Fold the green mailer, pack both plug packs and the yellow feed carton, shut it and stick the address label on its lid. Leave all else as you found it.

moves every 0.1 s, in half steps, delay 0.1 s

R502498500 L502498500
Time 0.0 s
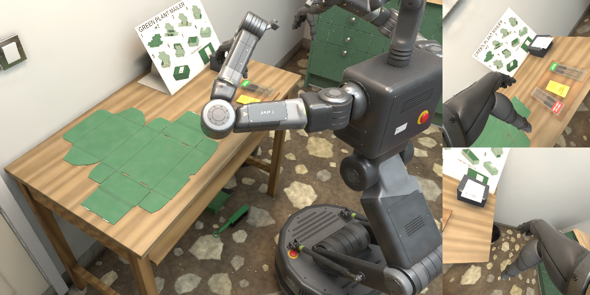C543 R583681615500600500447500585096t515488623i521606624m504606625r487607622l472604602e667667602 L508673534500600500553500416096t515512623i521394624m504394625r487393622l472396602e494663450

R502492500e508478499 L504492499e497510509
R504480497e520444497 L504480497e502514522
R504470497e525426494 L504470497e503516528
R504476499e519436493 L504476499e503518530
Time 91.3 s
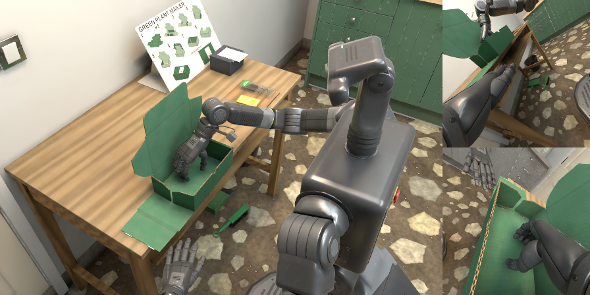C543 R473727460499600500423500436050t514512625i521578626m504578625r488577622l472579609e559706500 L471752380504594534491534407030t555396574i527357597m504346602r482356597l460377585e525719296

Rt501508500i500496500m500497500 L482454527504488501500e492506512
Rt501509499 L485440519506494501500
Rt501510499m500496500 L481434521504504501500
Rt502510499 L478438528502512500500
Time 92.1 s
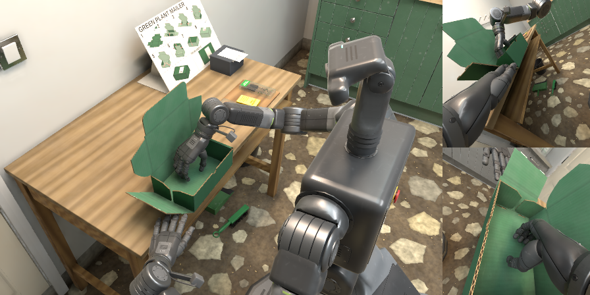C543 R473727460500600500423500436042t515518624i521576625m504575625r488577622l472579609e559706500 L464733392504593537488537408027t555396574i530358597m504350606r483356598l460377585e509718302

Rm500500501 L503476550502514500500i496500501m500494493
Rt501503500 L501490528i497498499
Rm500501500 L502498510m500496495
Rt500502501m500502501 Lm500497497
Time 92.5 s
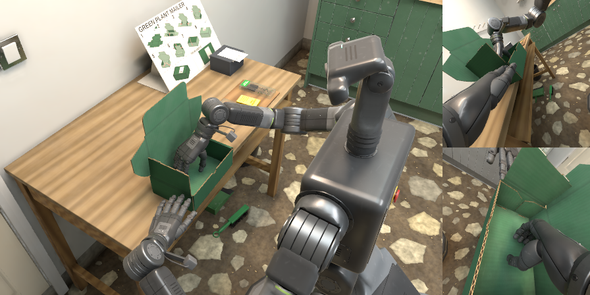C543 R473727460500600500423500436039t516521624i521576625m504574625r488577622l472579609e559706500 L465727400508593536479537410029t555396574i527357598m504347602r483356597l460377585e500718308

Rt500501501
L498502498i500501500m501498498
Rt500499500 L491508483
Rm500503501 L484514466
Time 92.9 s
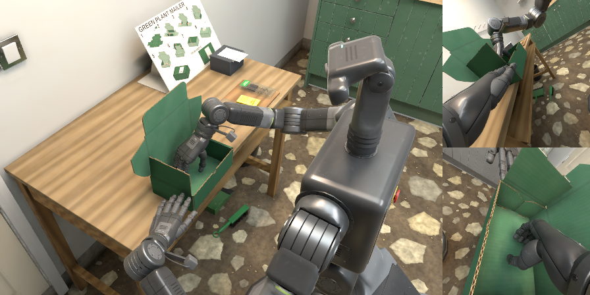C543 R473727460500600500423500436039t516521625i521576625m504575625r488577622l472579609e559706500 L465727400508593537480538410030t555396574i526357597m504345600r483356597l460377585e500718308

Rt500498500 L480518457m501500500
Rt500497500 L482520452m501501500
Ri499496501m500504501 L486522452498502500500m501501500
Rt499496501 L495522448498504500500
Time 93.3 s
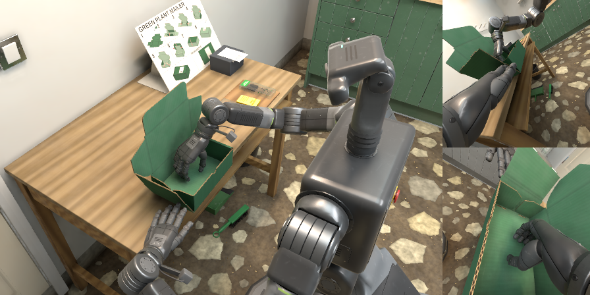C543 R473727460500600500423500436039t515520624i521576625m504574625r488577622l472579609e559706500 L462731392508592537480538410030t555396574i526357597m504345600r483356597l460377585e503716304

Rm500505501 L511516443500506500500m500501501
Rt500496501i500497500 L528508436502508498500m500501502
L545496433504508497500
Rt500495500i500498499 L548490439504508497500
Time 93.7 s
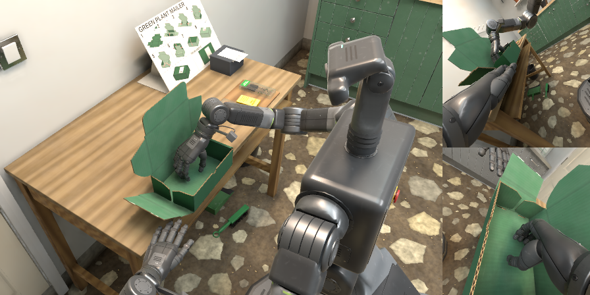C543 R473727459499600499423499436041t515520624i521575626m504577626r488577622l472579609e559706500 L464734380510592537476539411030t555396574i526357597m505346601r483356597l460377585e510715298

L530492464
Rt500494500i500498500m499501500 L510496488
hold
Rt500493501
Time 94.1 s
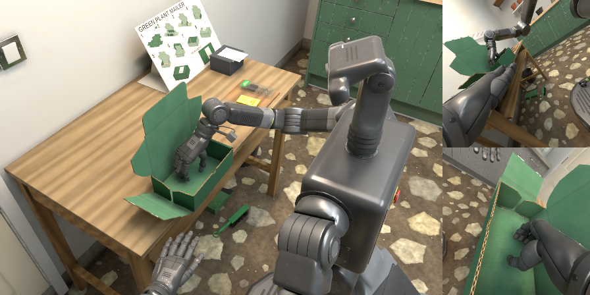C543 R473727459500600500423500436042t515520624i521575625m504578625r488577622l472579609e559706500 L471732372512591539474541413029t555396574i526357597m505346602r483356597l460377585e518713293

Ri500499500m500500501
Rt499493501 Lt506503502i500502503m500501501
Rt499492501 Lt521523514i498511513m500508508r500503503l500501501
Lt519552533i497521519m499524518r502512512l502503504
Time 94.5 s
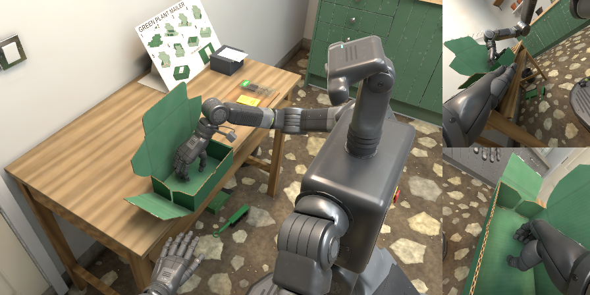C543 R473727459500600500423500436042t515519624i521575625m504577625r488577622l472579609e559706500 L471732372512591539474541412031t559399576i526358599m505347603r483356598l460377585e518713293

Rt499492501i500500501m500499501 Lt493578544i496528520m499533519r503520516l506510511
Rt499491501 Lt448589536i497525515m500529513r504525516l510517516
Lt446564517i498514507m500520506r503522512l508512511
Lt461534501m500512502r502516507l504505504
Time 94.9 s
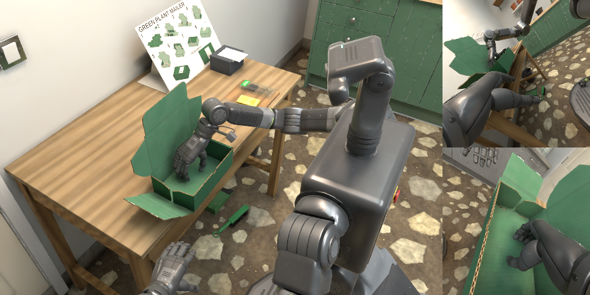C543 R473727459499600500423500436043t515518624i521575626m504577625r488577622l472579609e559706500 L471732372512591539474541412087t543489626i522391623m504383624r486381616l468390598e518713293

Ri501501500 Lt484514497m500508501r501509504l502503502
Lt492501499i500501500m500505500r500506501l502503502
Ri501501500m501498500 L493492507506504497500t496492500i500506501m500509500r500508500l502505503
Rt500496500i500501500 L486480511515508495500t498486500i500510500m500512500r500512500l501508504
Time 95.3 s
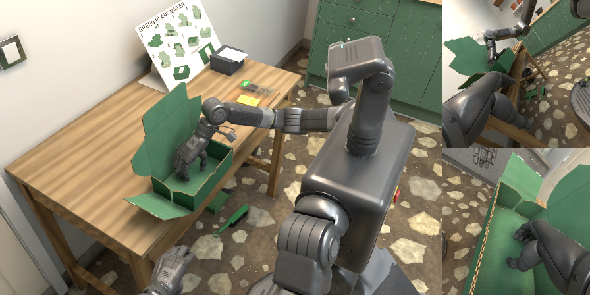C543 R473727459500600500423500436047t515515625i521575625m504578625r488577622l472579609e559706500 L471732372512591539474541413096t516509624i521398625m504394625r487394622l472397603e518713293

L480470512521512492500t500487500i500508499m500513500r500512500l500510505
Rt500498500i500501500 L478468512521512490500t500488500i500506498m500513500r500513500l500509504
Rt500499501m500497501 L478470514521512490500t500486500i500507499m500512500r500512500l500509503
Rt500500501i500502501 L478470514523512490500t500487500i500512500m500512500r500512500l500510501
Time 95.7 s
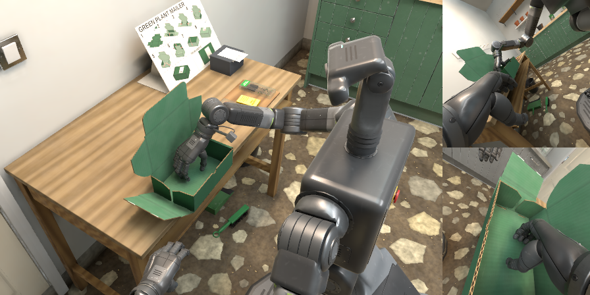C543 R473727460500600500423500436048t515514624i521575625m504577625r488577622l472579609e559706500 L467727374520584550470553421066t515492624i521409625m504411625r488411621l472408608e513714296

Rt500501501 L478470514523512490500t500495500i500513500m500512500r500512500l500512500
Rm500496500 L476470516523510490500t500498500i500511500m500505500r500505500l500509499
Rt500502500 L469476520523508490500t500498500i500505500m500505500r500505500l500504500
Ri499502500 L461482523523506490500i500503500l500502500
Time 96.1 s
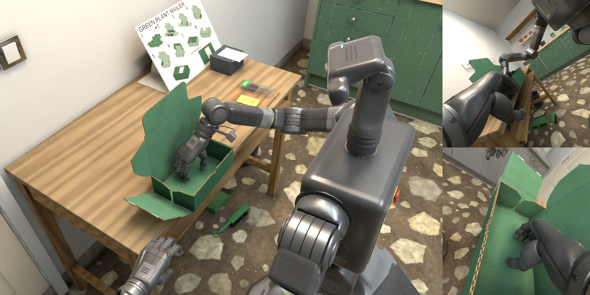C543 R473727460500600501423500436047t515515625i521576626m504577626r488577622l472579609e559706500 L463720376529574560468567433044t515483624i521424625m504423625r488422621l472422609e506716301

Rt500502500 L467488520515504491500t500497500i500502500m500501500
Rt500502500m499498500 L482494513508502497500t500501500i500500501m500501500
Lt500496500i500502500m500501500
Rt501503499m500499500 Lt499500500i501500500m500501500
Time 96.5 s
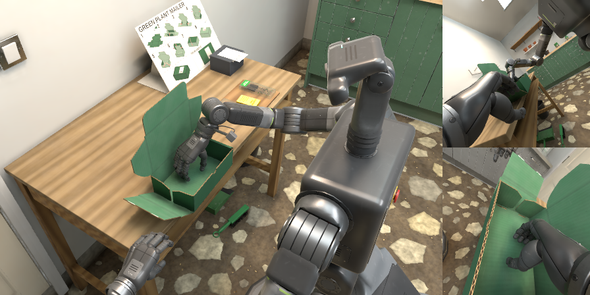C543 R474727460500600500423500436045t514515625i521577625m504575625r488577622l472579609e559706500 L459718379534567566469574441041t515481624i521426626m504425625r488425622l472424609e501718308

Rt501504499 Lt500499500
L491502508t500501500i500499500
Rm500500501 L476504524
Rt502505500 L460506539
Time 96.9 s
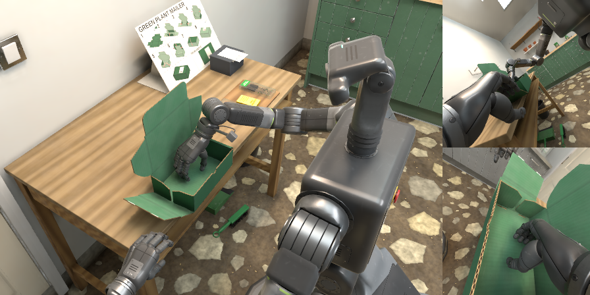C543 R474727460500600500423500436046t514515624i521577625m504575625r488577622l472579609e559706500 L458718380534567566469574441039t515480624i521426625m504426625r488425622l472424609e500718308

Ri500500501 L450508549
Rt502506500m500500501 L448506552
Rm500501501 L446504552
Rt502507501 L446502552
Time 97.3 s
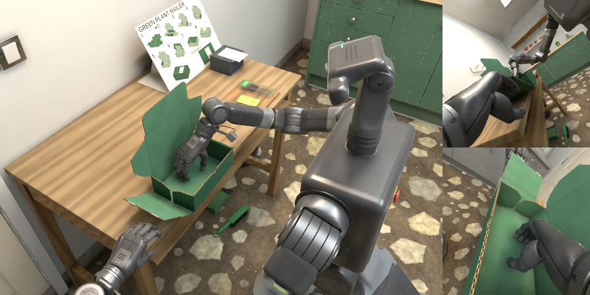C543 R474727460500600500423499436045t515515624i521577625m504575625r488577622l472579609e559706500 L449720389534567566469574441039t515480624i521426625m504426625r488425622l472424609e492718316

Rt502507500 L457498554500502500500
Rt502507500i500499500 L475494557500504500500
Rm500501500 L500486561500508500500
Rt502508499 L521480561500508500500
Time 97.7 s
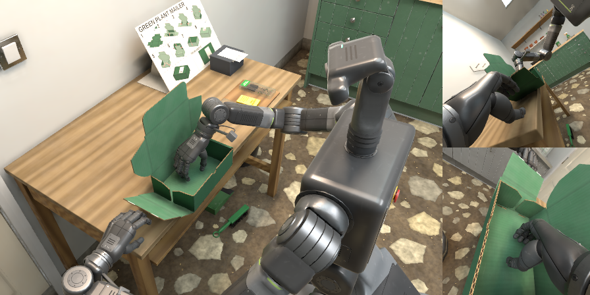C543 R474727460500600500423500436045t515516625i521577626m504575625r488577622l472579609e559706500 L442719399536566566468575442039t515480624i521426625m504426625r488425622l472424609e484716327

Rm499502500 L530470558502506498500
L532464553506504497500
Ri499498501 L530462554507502495500
Rt502508500i499497501m500501501 L530466556507500495500e505510519
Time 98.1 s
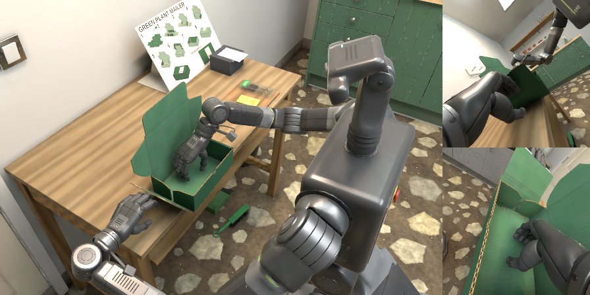C543 R474727460500600500423500436046t515516624i521578625m504576625r488577622l472579609e559706500 L447713410539565565467576445039t515480624i521426625m504426625r488425622l472424609e483717333

L532472557506500497500
L535478559
Rt501506499 L535486563498500500500
Rt501504499i499498500 L535494563492500503500
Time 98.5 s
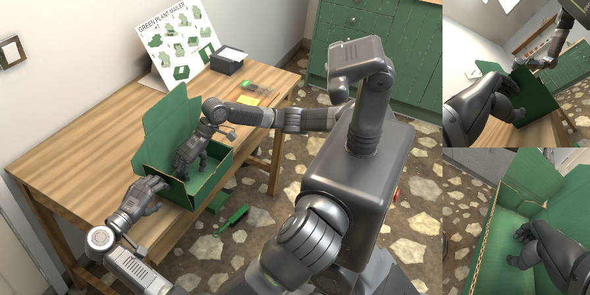C543 R474727460500600500423500436041t516520625i521576626m504576626r488577622l472579609e559706500 L454708421541562567468578447039t515480624i521426625m504427625r488425622l472424609e484719337

L532504557485500509500m500499501
Rt500502500 L526512546478500514500m500499500
Rt500501500i499498500 L518514533471498517500
Rt500499500m501502500 L512512524467500520500
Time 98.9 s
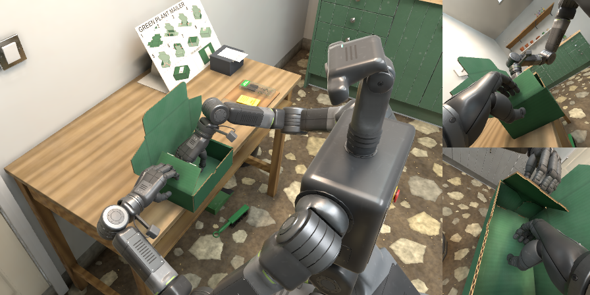C543 R473727460499600499423499436039t516522624i521576626m504576625r488577622l472579609e559706500 L460709430536572560463570439037t515480624i521428625m504427625r488425622l472424609e483719341

L509512519463500523500i500497500m500498501
Rt500498501 L507518515465500522500i500499500
Rt499497501 L504532510471500517500m500497502
Ri500499500 L499546506474500515500i500501500
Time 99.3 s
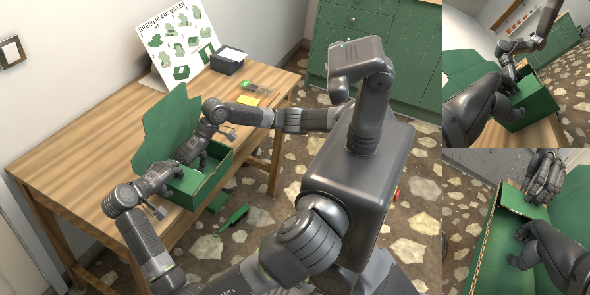C543 R473727460500600499423499436039t516522624i521576625m504577625r488577622l472579609e559706500 L461711433525587542455549425039t515480624i521425625m504427624r488425622l472424609e478714342

Rt499495501 L497562509472500515500m499498503
Rt499493501 L500568512466500516500
Rt499491501m500506501 L500562514463500519500
Rt499491501i499497500 L502536512469500520500
